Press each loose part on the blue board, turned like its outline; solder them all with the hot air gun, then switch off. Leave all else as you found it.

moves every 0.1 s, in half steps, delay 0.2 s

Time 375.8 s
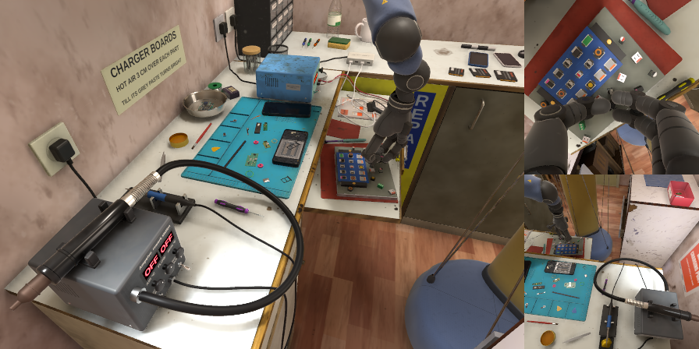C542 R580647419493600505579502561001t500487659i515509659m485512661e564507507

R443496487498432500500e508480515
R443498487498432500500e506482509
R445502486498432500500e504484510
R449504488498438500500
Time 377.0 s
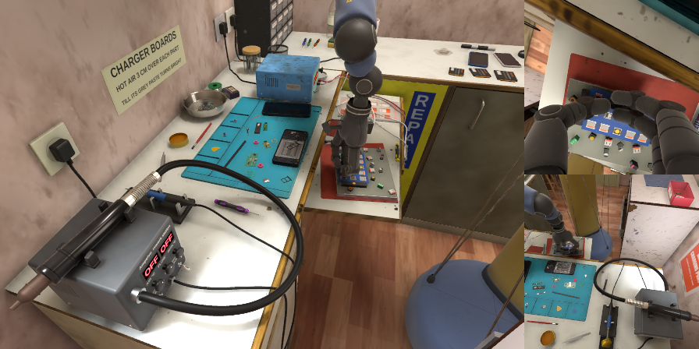C542 R555650413493600496492503600001t500487659i515509659m485512661e563501507

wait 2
R502498500500498500500t500504498i500499499m500495497
R500500500500496500500i500498499
R500502498m500494497
R502504498t500504498
R502504498
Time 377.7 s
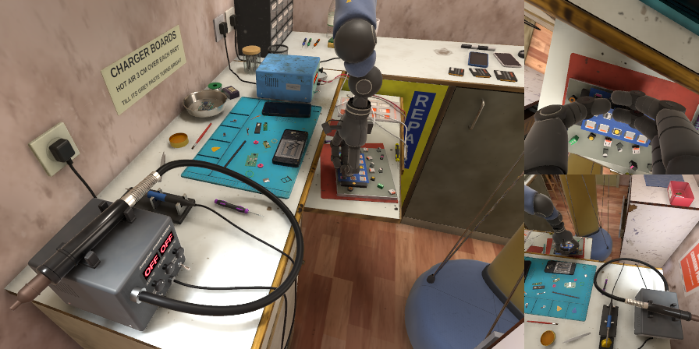C542 R555650414493600496491504600000t500487659i515508659m485512661e563502507

R502502500
R502500500
hold
hold
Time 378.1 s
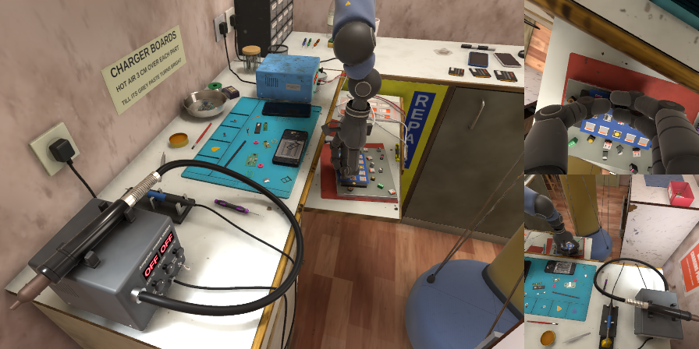C542 R555652413493600496490504599000t500487659i515507658m485512661e563502507

Rt500502499m500497499
R502498500t500501500m500499500
R502496500t500498500i500502500m500502500
R502492500t500497500i500503500m500503500
R502480500t500496500i500504500
R504472501500504500500t500498500i500505501
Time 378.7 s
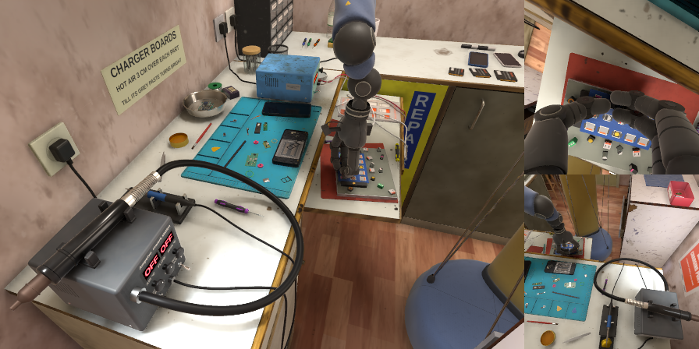C542 R555651413493600496491504599000t500487659i515507658m485512661e563502507

R513474518500526500500i500504501
R522482537502548500500i500503501m500500499e523492531
R526488550502562500500i500502501e527492532
R529490554504570497500
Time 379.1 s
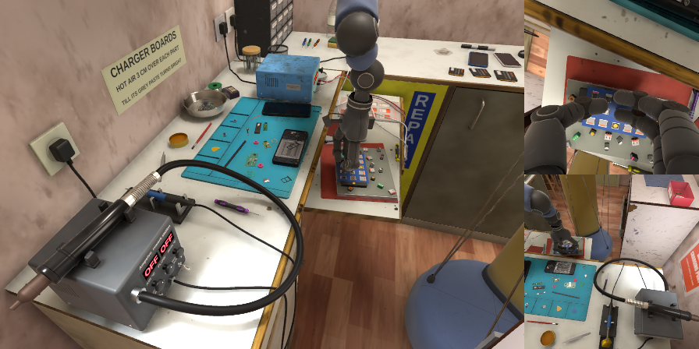C542 R555647415492600496499504600008t500484659i515512659m485515661e565500510

R527494556504574497500
R529498556502574498500
R529500556501574496500
R527502556501574496500e536494537
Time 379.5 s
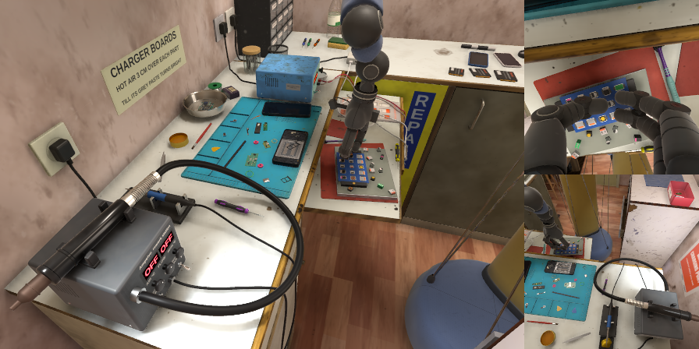C542 R562646429494600502554502584008t500484659i515514660m485515660e571499517

R524504551502566498500
R521506541502554498500
R514512526502534498500
R508518511500516500500
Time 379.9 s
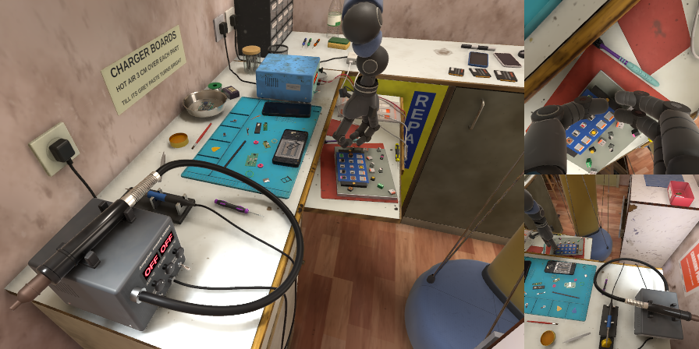C542 R567647441498600505589499545008t500484659i515514660m485515660e580499526

R502512502
R502502500
hold
hold
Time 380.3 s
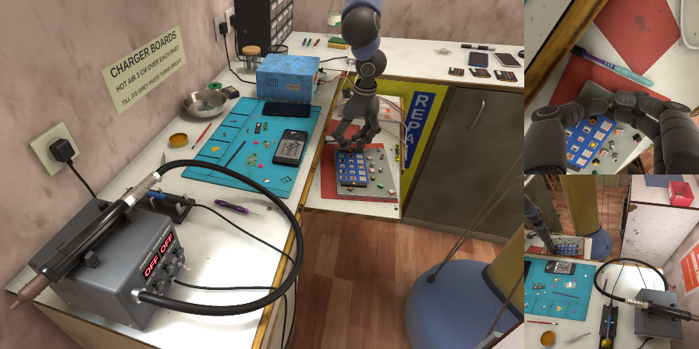C542 R568650444499600505594499535008t500484659i515514660m485515660e582500528

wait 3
R502506500500502500500
R502512500
R502512500
R502510498
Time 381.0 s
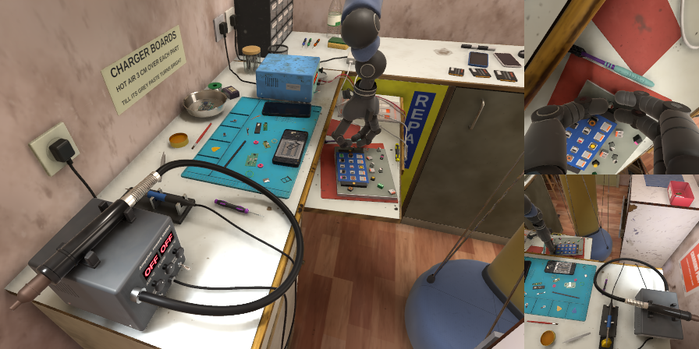C542 R568651444499600505594499534008t500484659i515514660m485515660e582500528

hold
hold
hold
Rt500505500i500496500m500496500
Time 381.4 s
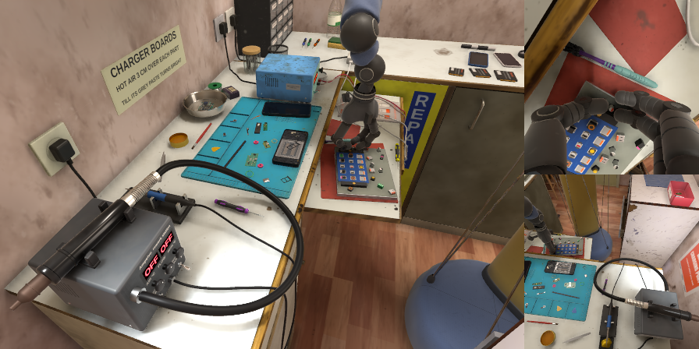C542 R568653444499600505594499534008t500484659i515514660m485515660e581502527

Ri500495500m500495500
Rt500505500m500495500
R502498500t500504500i500495500m500495500
Rt500500499i500500499m500499499
Ri500501500
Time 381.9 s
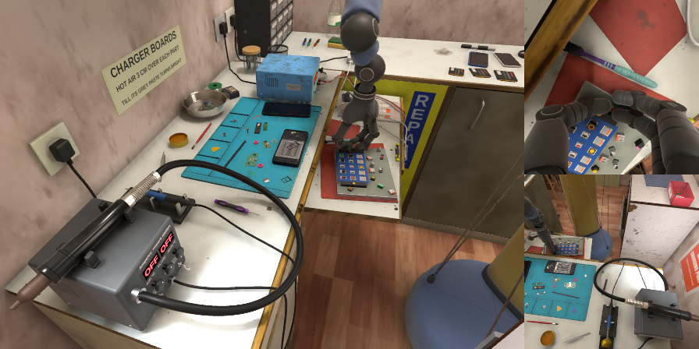C542 R568653444499600505594499534000t500488659i515509660m485511660e581502527

hold
Rt500501499i500500501m500498499
Ri500499500
hold
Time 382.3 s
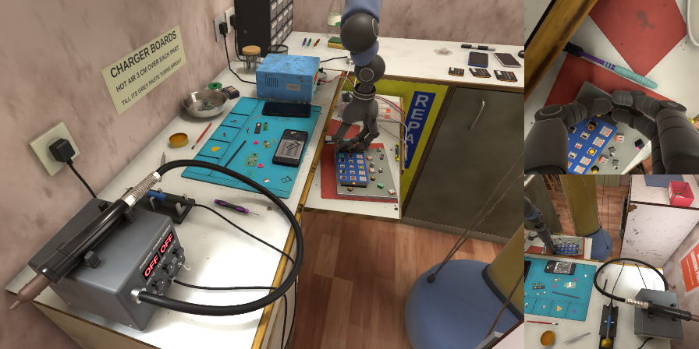C542 R568653444499600505594499534000t500488658i515509660m485511660e582502527

hold
R502486498
R502474498500502500500
R503470493500510500500
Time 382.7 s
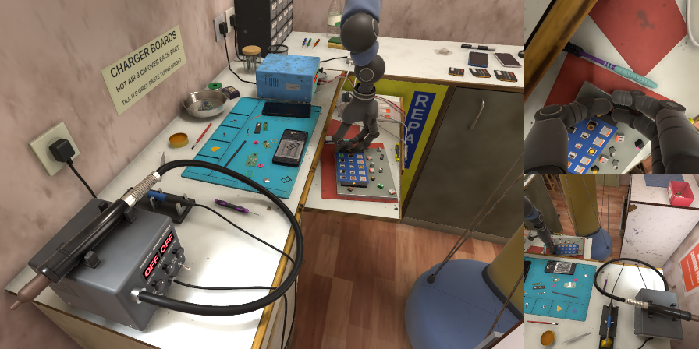C542 R568653444499600505594499534000t500488658i515509660m485511660e582502527

R500474488500522500500
R499482478502540500500e484498488
R497488470502554500500e474500478
R497492466500562500500e478506477
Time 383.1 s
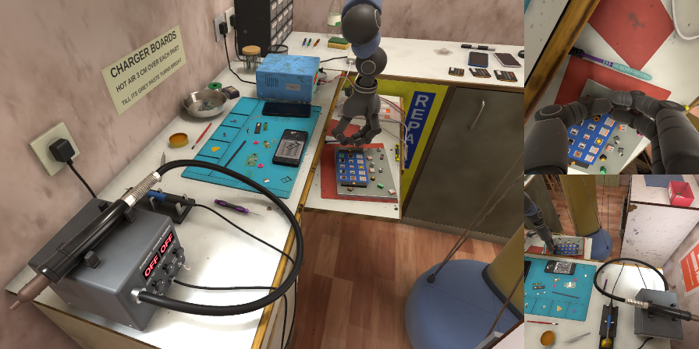C542 R568648442500600505598499522000t500488658i515509660m485511660e582500528

R496494464500568500500e481508481
R498494464500570500500e480510479
R498494464500568500500e483510480
R496498464500568498500e485514480
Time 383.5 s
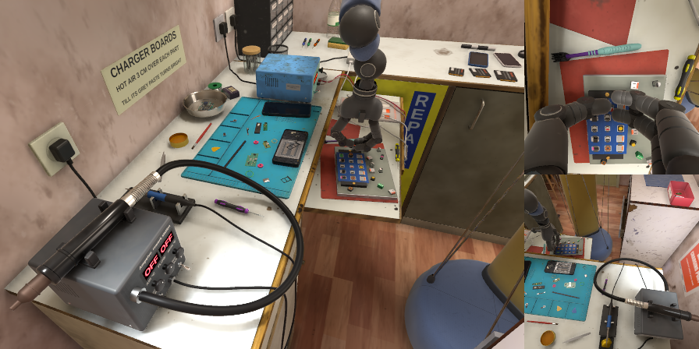C542 R567647435502600504596499474000t500488658i515509660m485511660e577501522

R496500464500570500500e485512482
R496502464500570500500e488512486
R496500464498568500500e492512487
R497502468498560500500
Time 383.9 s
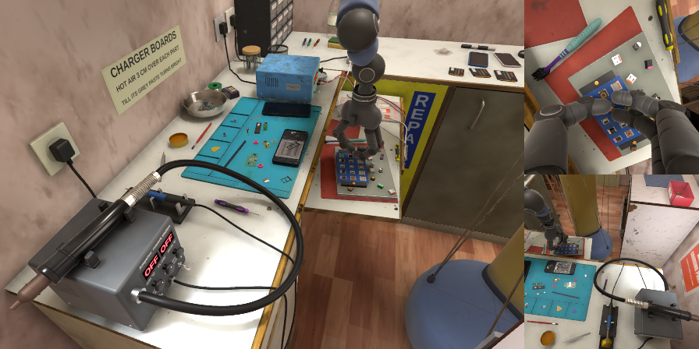C542 R566647427505600503570499429000t500488658i515509660m485511660e572504517

R500504472500552500500
R501508482500536500500
R500510490500520500500
R501508496
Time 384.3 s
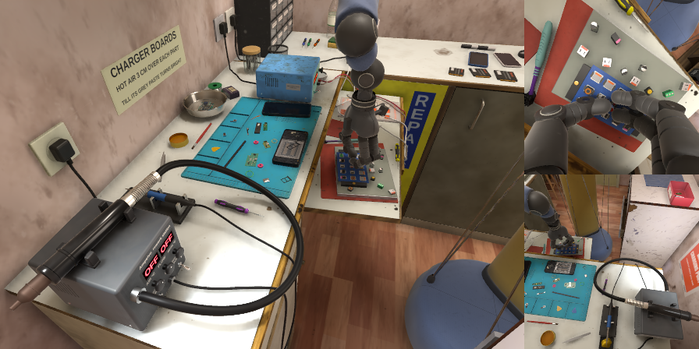C542 R565648420506600500534498406000t500488658i515509660m485511660e570506514

hold
hold
hold
hold
hold
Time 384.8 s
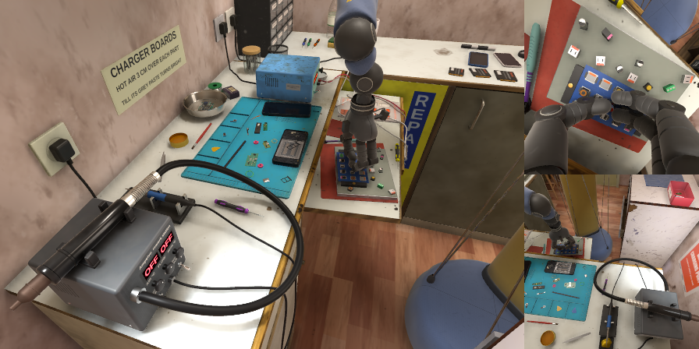C542 R565650420506600500528498404000t500488658i515509660m485511660e569508513

hold
R502498498500504502500m500497499
R504500497500506502500
R504500499500506500500t500502500
R502500500500506500500
R502502498500506500500
